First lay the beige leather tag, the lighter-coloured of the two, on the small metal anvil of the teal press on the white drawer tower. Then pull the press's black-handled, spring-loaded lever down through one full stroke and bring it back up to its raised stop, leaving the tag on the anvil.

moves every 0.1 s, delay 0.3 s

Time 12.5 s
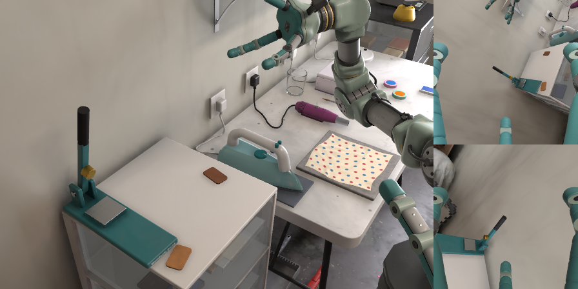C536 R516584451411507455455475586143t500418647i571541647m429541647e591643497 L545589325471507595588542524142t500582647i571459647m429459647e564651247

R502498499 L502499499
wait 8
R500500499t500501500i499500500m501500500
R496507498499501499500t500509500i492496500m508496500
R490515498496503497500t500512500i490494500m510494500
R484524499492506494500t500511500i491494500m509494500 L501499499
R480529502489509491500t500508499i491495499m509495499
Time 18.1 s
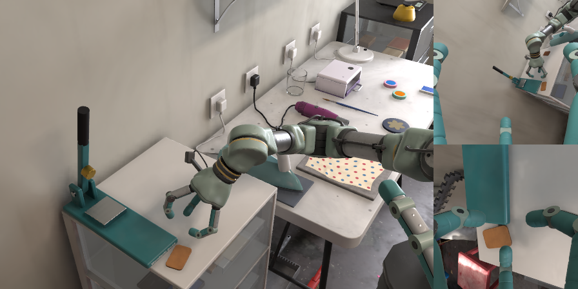C536 R483684428440579484576562520054t500465636i530517636m470517636e568663481 L545589325471507595588542524142t500582647i571459647m429459647e564651247

R496501495
R491505491e488502491
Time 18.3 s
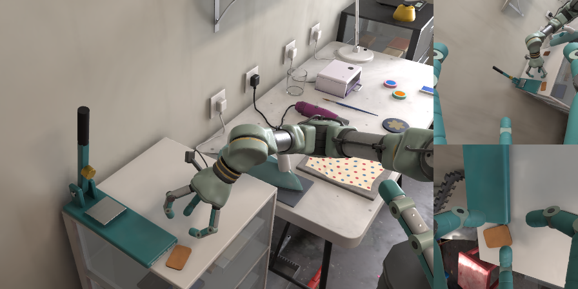C536 R483684427440579484576562520054t500465636i530517636m470517636e568663481 L545589325471507595588542524142t500582647i571459647m429459647e564651247

R488509487e485501489
R487511486
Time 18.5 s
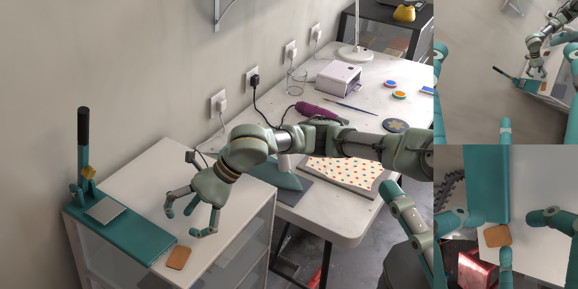C536 R483684427440579484576562520054t500465636i530517636m470517636e568663480 L545589325471507595588542524142t500582647i571459647m429459647e564651247

R489512488500499500500
R492513490
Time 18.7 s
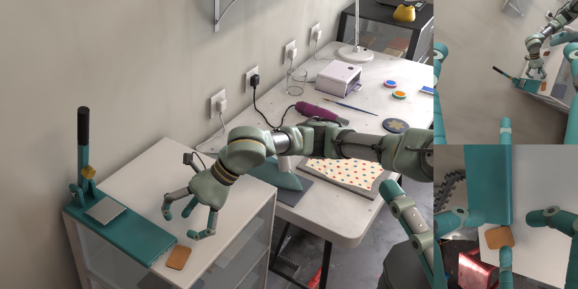C536 R481686425440579484576562520054t500465636i530517636m470517636e565664479 L545589325471507595588542524142t500582647i571459647m429459647e564651247

R496513494
R498512496
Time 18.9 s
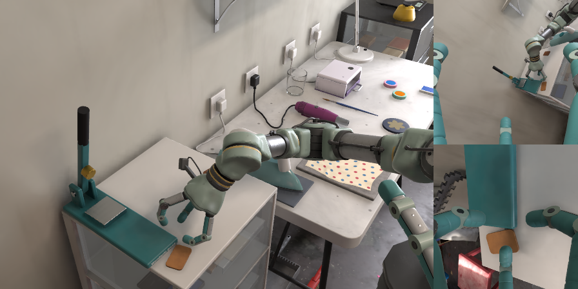C536 R479688423440579484576562520054t500465636i530517636m470517636e564664477 L545589325471507595588542524142t500582647i571459647m429459647e564651247

R500509498
R501507499
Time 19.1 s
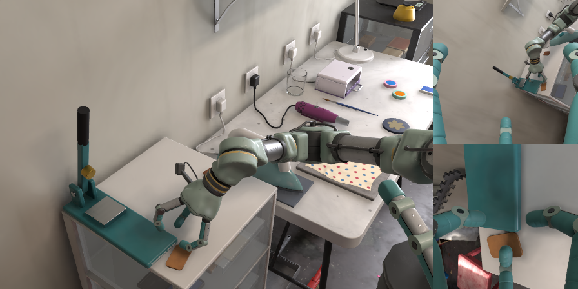C536 R478690422441579483576562521054t500465636i530517636m470517636e563666476 L545589325471507595588542524142t500582647i571459647m429459647e564651247

R504503502
R507502505m499501501
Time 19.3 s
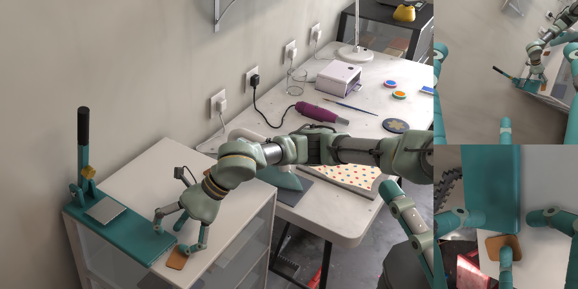C536 R477692422441579483576562521054t500465636i530517636m470517636e563667476 L545589325471507595588542524142t500582647i571459647m429459647e564651247

R510502509
R514501513m499504502
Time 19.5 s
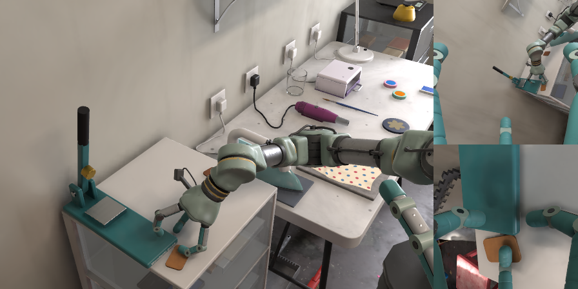C536 R478692422441579483576562521053t500465636i530517636m470515635e564667476 L545589325471507595588542524142t500582647i571459647m429459647e564651247

R519501517
R523500520501500499500m499506502
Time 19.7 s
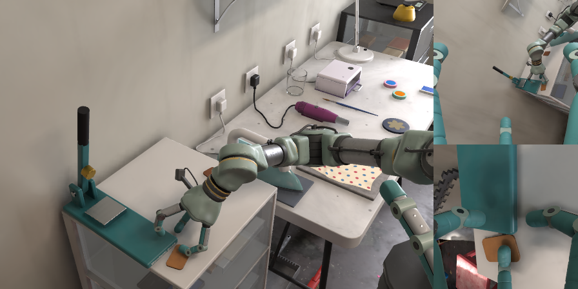C536 R479693423441579483576562521053t500465636i530517636m470514635e565667477 L545589325471507595588542524142t500582647i571459647m429459647e564651247

R525501520m499506502
R524501520m499507502
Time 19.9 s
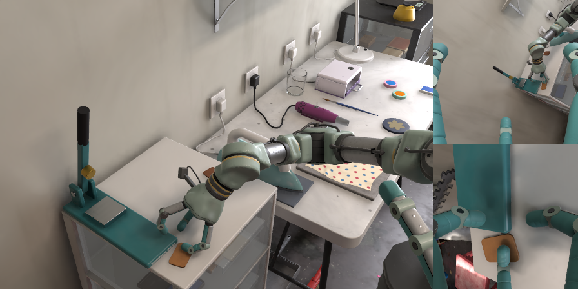C536 R482693426440579483576562520053t500465636i530517636m470514635e568666479 L545589325471507595588542524142t500582647i571459647m429459647e564651247

R521501517m499508502
R516500513
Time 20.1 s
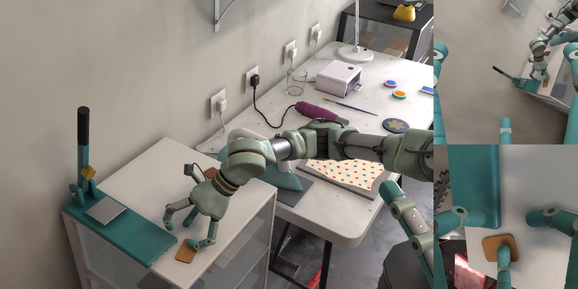C536 R484693428441579483576561521053t500465636i530517636m470514635e571664482 L545589325471507595588542524142t500582647i571459647m429459647e564651247

R511496506m500509502
R507492501501498500500
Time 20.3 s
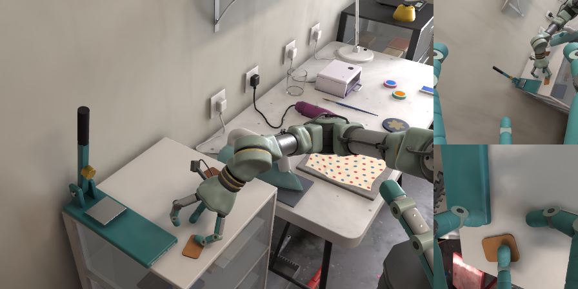C536 R488693431441579484576561521053t500465636i530517636m470514635e575662485 L545589325471507595588542524142t500582647i571459647m429459647e564651247

R504490496500495500500m499508502
R502490493500491500500
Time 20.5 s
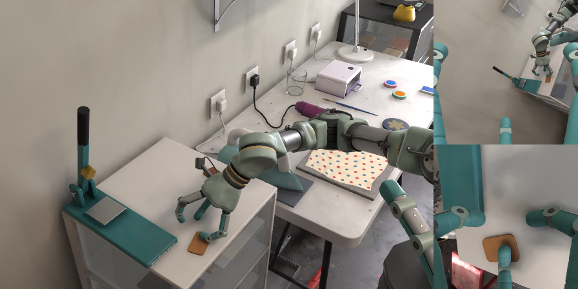C536 R490692433441579484576561521054t500465636i530517636m470516636e577661487 L545589325471507595588542524142t500582647i571459647m429459647e564651247

R501491490500486501500m499501500
R501492488500482501500m500496499
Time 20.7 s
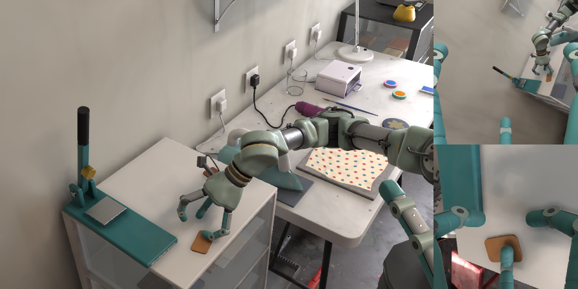C536 R490691433441579483576561522055t500465636i530517636m470522637e577660487 L545589325471507595588542524142t500582647i571459647m429459647e564651247

R502493486500479501500m500494498
R502493484500478500500m500495499
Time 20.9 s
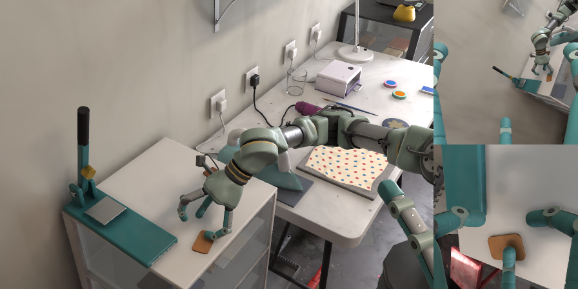C536 R490690431443579479575561527057t500465636i530517636m469524638e577659488 L545589325471507595588542524142t500582647i571459647m429459647e564651247

R502494483500478500500
R502496483500478500500
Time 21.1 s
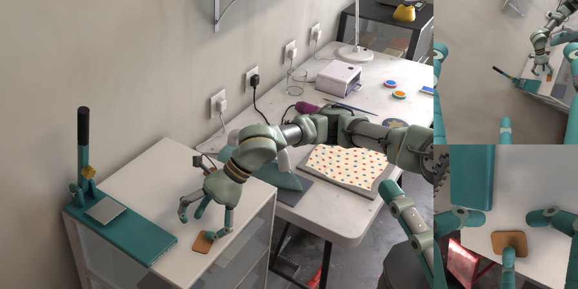C536 R491689428446579471570561537055t500465636i530517636m469519636e577658488 L545589325471507595588542524142t500582647i571459647m429459647e564651247

R502497484500480500500
R502498487500482500500
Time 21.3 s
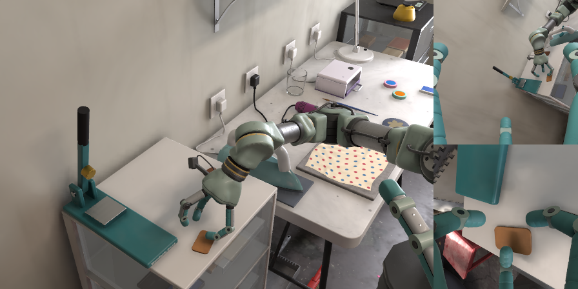C536 R491688426450579465565561545054t500465636i530517636m469518636e576657488 L545589325471507595588542524142t500582647i571459647m429459647e564651247

R502497488500486500500
R502498490500489500500
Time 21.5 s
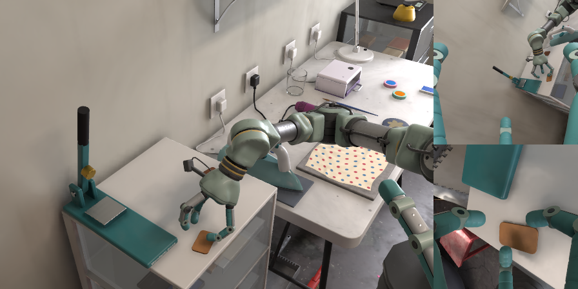C536 R491688424453579461561561551054t500465636i530517636m469518636e574657487 L545589325471507595588542524142t500582647i571459647m429459647e564651247

hold
hold
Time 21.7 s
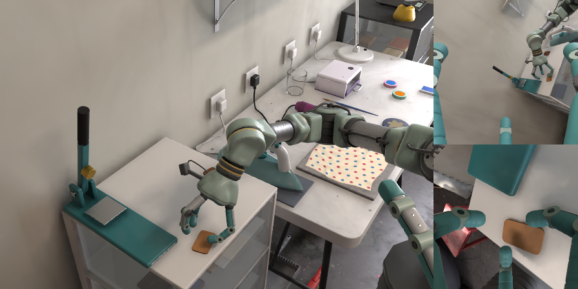C536 R491688422457579457556561556054t500465636i530517636m469518636e573657486 L545589325471507595588542524142t500582647i571459647m429459647e564651247

R501498498
hold
